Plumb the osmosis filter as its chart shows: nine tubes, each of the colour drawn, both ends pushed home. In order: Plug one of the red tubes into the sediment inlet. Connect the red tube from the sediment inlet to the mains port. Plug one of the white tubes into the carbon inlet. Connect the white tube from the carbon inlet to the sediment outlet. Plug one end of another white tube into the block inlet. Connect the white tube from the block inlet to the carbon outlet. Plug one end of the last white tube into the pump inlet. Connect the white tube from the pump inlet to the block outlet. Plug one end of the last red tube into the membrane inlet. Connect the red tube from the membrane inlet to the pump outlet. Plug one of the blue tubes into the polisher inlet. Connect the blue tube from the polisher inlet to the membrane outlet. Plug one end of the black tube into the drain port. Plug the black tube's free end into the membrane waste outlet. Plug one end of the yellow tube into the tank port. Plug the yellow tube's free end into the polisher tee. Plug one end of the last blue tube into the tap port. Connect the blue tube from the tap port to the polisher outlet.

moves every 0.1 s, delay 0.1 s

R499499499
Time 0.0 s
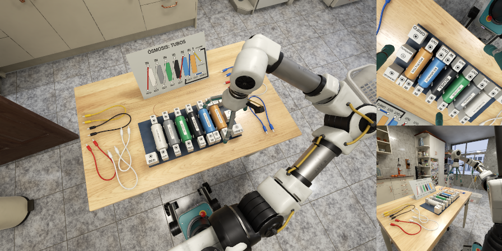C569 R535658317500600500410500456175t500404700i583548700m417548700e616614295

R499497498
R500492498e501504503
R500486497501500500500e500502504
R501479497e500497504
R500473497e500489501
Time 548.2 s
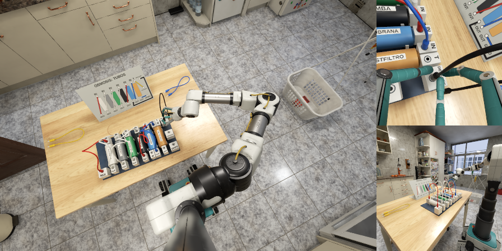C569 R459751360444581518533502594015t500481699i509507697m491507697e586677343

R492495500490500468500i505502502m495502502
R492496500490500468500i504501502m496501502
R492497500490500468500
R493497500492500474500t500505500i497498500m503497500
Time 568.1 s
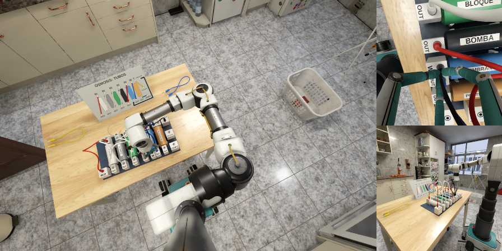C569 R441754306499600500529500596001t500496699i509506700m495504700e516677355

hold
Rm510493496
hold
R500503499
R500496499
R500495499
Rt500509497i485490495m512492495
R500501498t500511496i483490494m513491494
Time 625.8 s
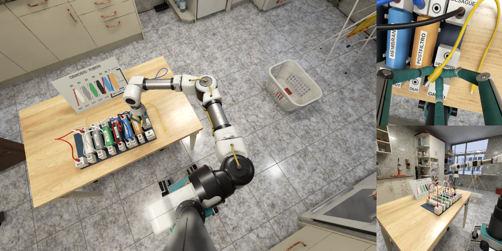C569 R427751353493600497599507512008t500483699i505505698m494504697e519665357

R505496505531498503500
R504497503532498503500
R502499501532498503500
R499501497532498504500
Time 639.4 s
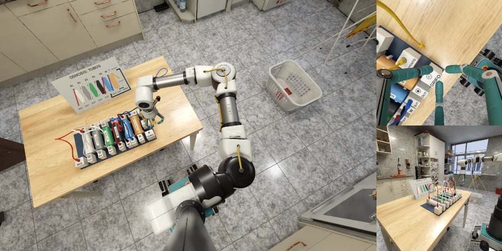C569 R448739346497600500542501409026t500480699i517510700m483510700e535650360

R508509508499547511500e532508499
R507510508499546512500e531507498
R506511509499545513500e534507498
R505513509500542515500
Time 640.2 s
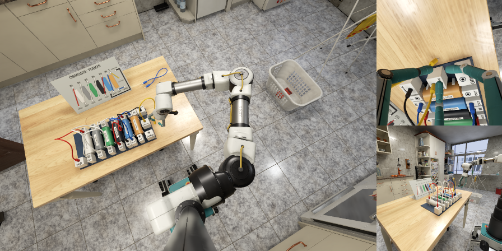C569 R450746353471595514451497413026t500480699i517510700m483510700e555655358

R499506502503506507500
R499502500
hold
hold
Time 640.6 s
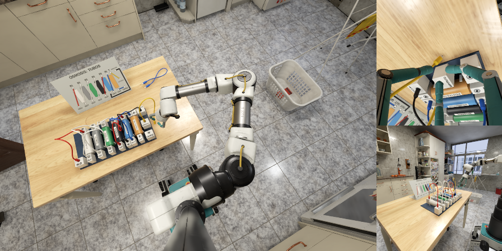C569 R449749355465592519444495417026t500480699i517510700m483510700e559658358

R499499498500500500500
hold
R497502502497501499500
R493507509492503498500
R488513516487505496500
R484518522483507495500
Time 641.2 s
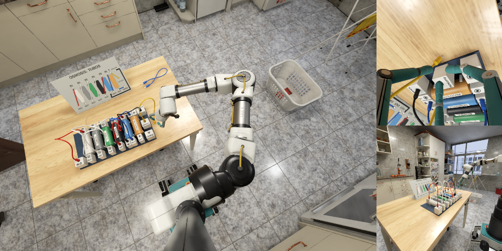C569 R449750356466593516443493418026t500480699i517510700m483510700e558659358

R483521521483506495500e475515502
R484522517486505496500e477516501
R486522511491503498500
R489522505
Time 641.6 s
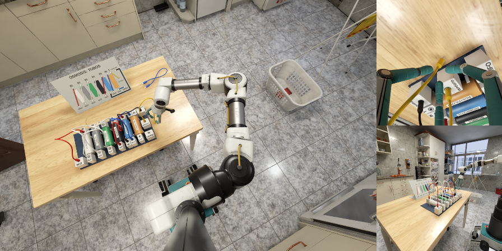C569 R444757362472596500437482425026t500480699i517510700m483510700e550664358

R492519502
R495514500
R497508499
hold
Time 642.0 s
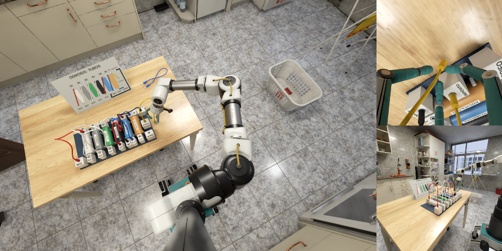C569 R441764363473596497436479426026t500480699i517510700m483510700e546668358

R499501498
hold
Rt500505500i495497500m504497500
hold
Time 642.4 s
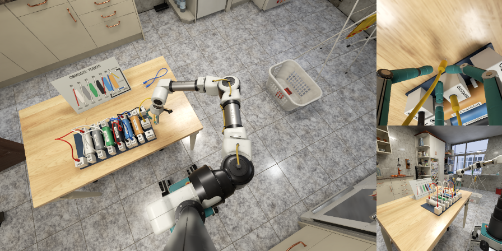C569 R441765363472596497436479426026t500480699i517510700m483510700e546669358

Rt500505500i495497500m504497500
Rt500505500i495497500m505497500
Rt500505500i495497500
Rt500505500i495497500m505498500
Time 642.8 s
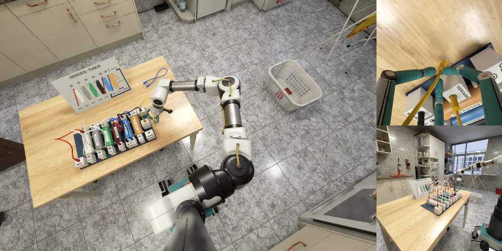C569 R441765363472596497436479426009t500489699i509506700m490506700e546669358

Rt500505500i495497500m505498500
Rt500505500i495497500m505498500
Rt500505500i494496499m505497500
Rt500506500i493496499m506496500
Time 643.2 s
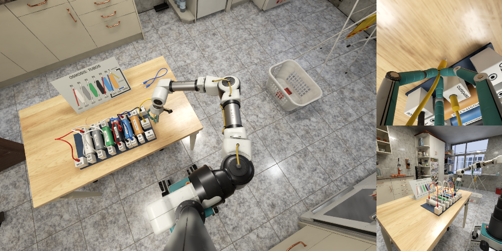C569 R441765363472596497436479426004t500492700i507504701m493505700e546669358

Rt500502499i493495498m506496499
Rt500505498i495496498m505497498
Rt500512495i486491493m513492494
Rt500519493i479488490m521488490
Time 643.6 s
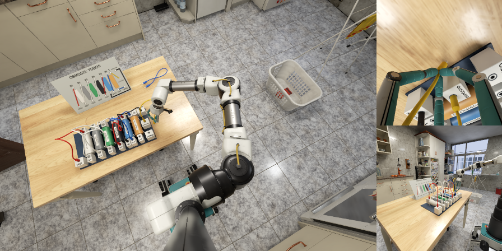C569 R441765363472596497436479426003t500491701i506504701m493504701e546669358

Rt500523491i474485487m525486487
hold
Rm522485488
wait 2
R501492501501499498500
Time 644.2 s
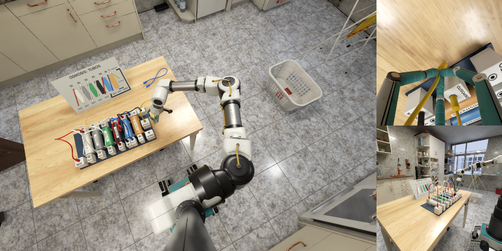C569 R441765363472596497436479426001t500492701i506504701m496505700e546669358

R501484503501496495500
R502477506502491493500
R502475508503486492500
R502475511504480491500
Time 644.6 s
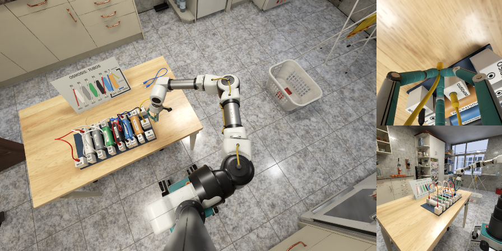C569 R442761364478597497439484422001t500492701i506504701m496505700e543665359

R501475513504475491500
R500478515505468491500
R500481517505464491500
R499484517505460492500
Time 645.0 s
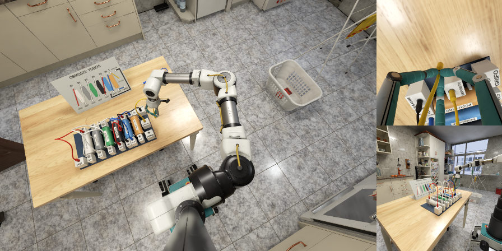C569 R443754369487599497459492409001t500492701i506504701m496505700e538661359

R497486518505459493500
R494486518504458494500
R492487518504457496500
R490488518503457497500
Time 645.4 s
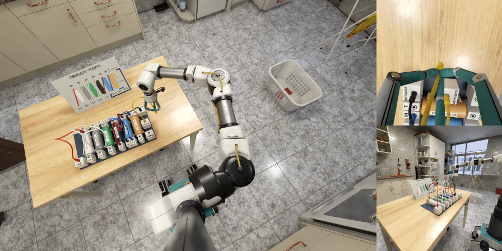C569 R443749375497600498505498400001t500492701i506504701m496505700e531658359

R488488518502457499500
R486488519501457499500
R484488519501456500500
R483489517501456500500
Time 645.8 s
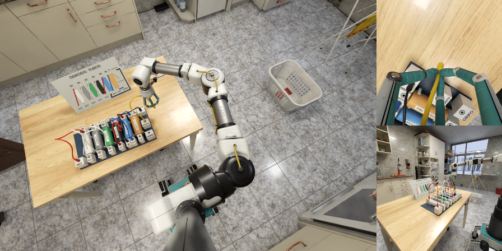C569 R440746382500600500552500414001t500492701i506504701m496505700e524657359

R481490515501456500500
R479490512501456500500
R477491510500457500500
R474491507500457500500
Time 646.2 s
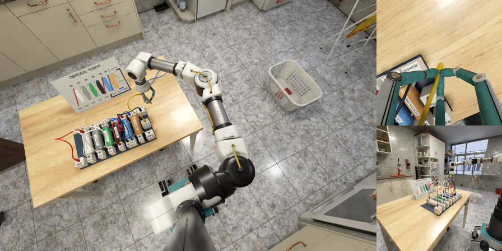C569 R433742388500600500590500456001t500492701i506504701m496505700e514656356

R472492505500457500500
R470492502501456500500
R470493500501456501500
R470494496501457501500
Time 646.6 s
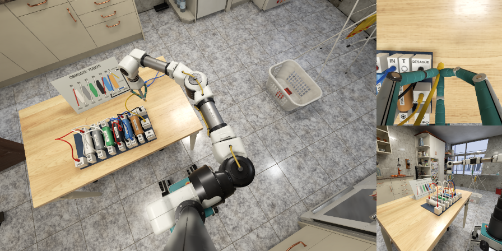C569 R425740390500600499600500498001t500492701i506504701m496505700e506657354

R471496493501458500500
R472497489501458500500
R473499486500459500500
R477501482500460500500
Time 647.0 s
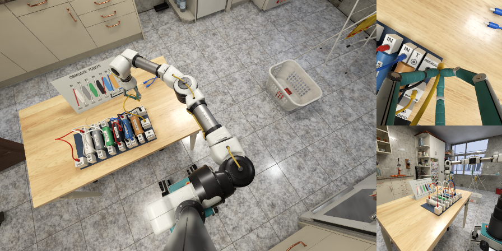C569 R415739389500600500589500546001t500492701i506504701m496505700e495657349

R481503480500463500500
R486506478500466500500
R490507479500470500500
R495508481500476500500
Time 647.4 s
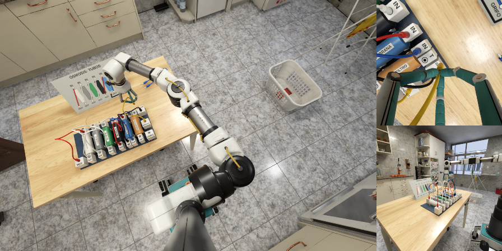C569 R408740382500600500557500582001t500492701i506504701m496505700e489658346

R498507484500481500500
R501506488500487500500
R502504491500492500500
R501502494500496500500
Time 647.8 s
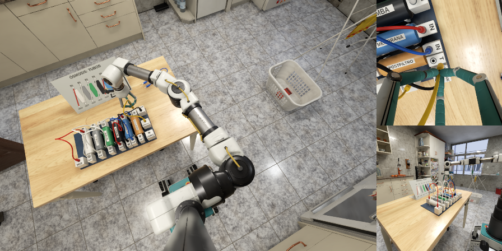C569 R407743378500600500538500593001t500492701i506504701m496505700e491659346

hold
hold
hold
R499502493
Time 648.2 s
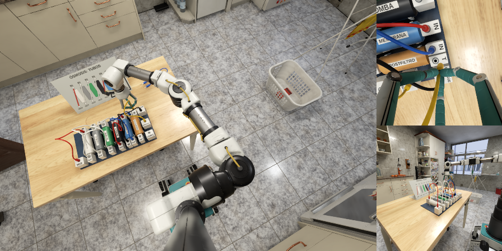C569 R408744377500600500535500593001t500492701i506504701m496505700e491660347

R498506488
R499509487
R500510490
R502510495
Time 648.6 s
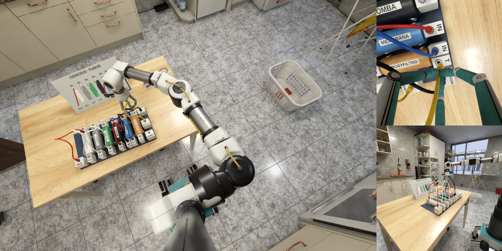C569 R407745374500600500536500593001t500492701i506504701m496505700e491660347

R502510498
R500507500
R497503502
hold
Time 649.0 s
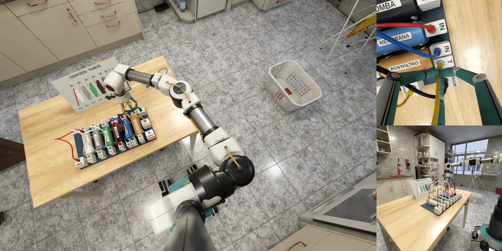C569 R408749374500600500536500593001t500492701i506504701m496505700e492662347

hold
hold
hold
Rt500520492i477486489m519486490
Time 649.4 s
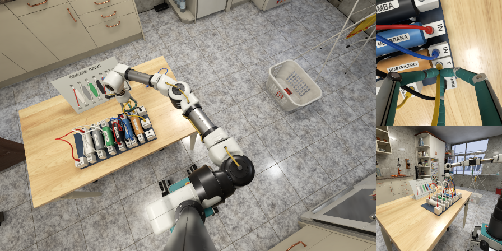C569 R407749375500600500536500593001t500492700i506504701m496505700e491662346

Rt500516494i481488491m515489492
R500502499t500514495i484490493m513490494
R500503499t500513496i486491494m511491495
R500504499t500511497i487492495m509492496
R499505498i488492495m508493496
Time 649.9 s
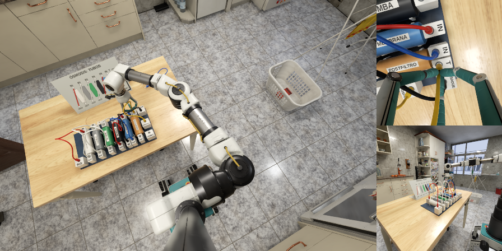C569 R407749375500600500536500593002t500492701i506504701m496505700e490663346

Rt500510497i489493496
R500504498t500509497i490493496m507493497
hold
Rm506493497
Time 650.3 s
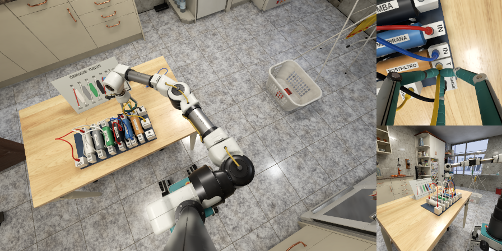C569 R406750375500600500536500593002t500492701i506505701m496505700e490663346

Ri491493496
Rm506494497
Rt500508497
hold
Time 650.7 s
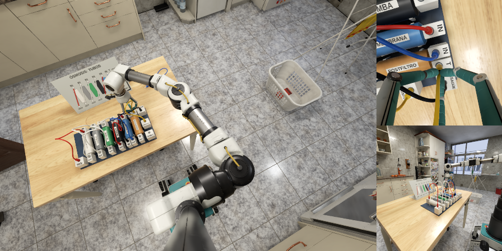C569 R406750375500600500536500593002t500492701i506505701m495506700e490663346

Rt500509497i490493496m507493497
Rt500515495i483489493m514489494
R501503499t500521492i475484488m522485489
R501504499t500524490i471482485m525483486
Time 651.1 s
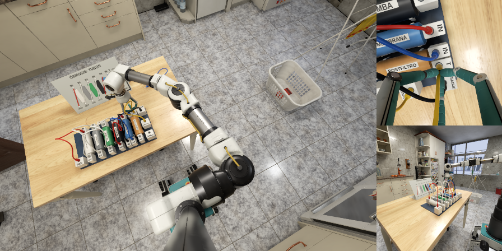C569 R406750375500600500536500593002t500492700i506505701m496505700e490663346

R502507499m525483486
R501509499
R501510499
R501509499
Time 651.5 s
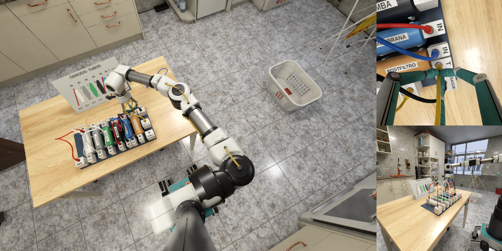C569 R407751375500600500536500593001t500492700i506505701m496505700e490664346

hold
R501506499
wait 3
R500506498t500528488i467479482m529480483
R500508498i466479481m531479482
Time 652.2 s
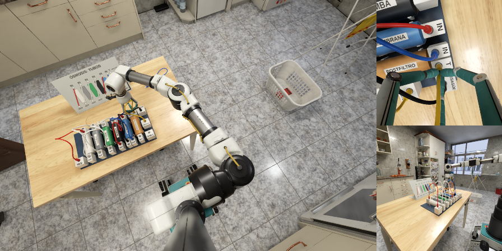C569 R407752375500600500536500593001t500492700i506505701m496505700e490664346

R500511499
R501513499t500529488
R501515499
Ri465478481
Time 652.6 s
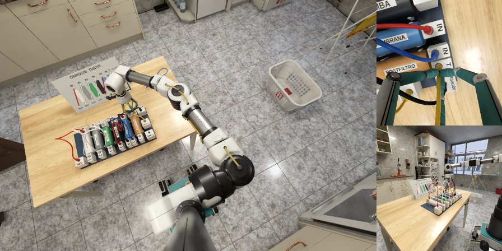C569 R406752376500600500536500593001t500493700i505505700m497505700e489665346

hold
hold
hold
hold
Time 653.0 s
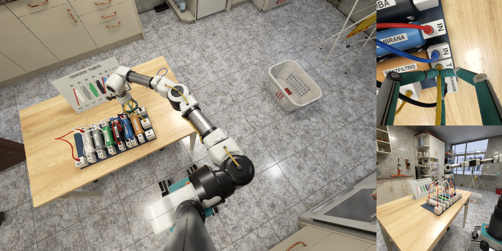C569 R406753376500600500536500593001t500493700i505505700m497505700e489665346

R501513500
R502515499
R502516499
hold
hold
